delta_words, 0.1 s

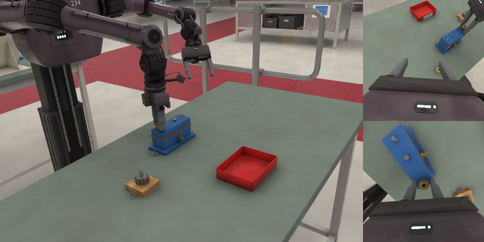R -103 454 969, 0 100 0, 43 0 -90, 37. L 52 374 1242, 14 71 -69, -98 0 -20, 82. Base. Camera 552, -3 42 91, 100 6 0

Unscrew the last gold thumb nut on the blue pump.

R down 1 near 1 cw 27 L right 0 B500500500
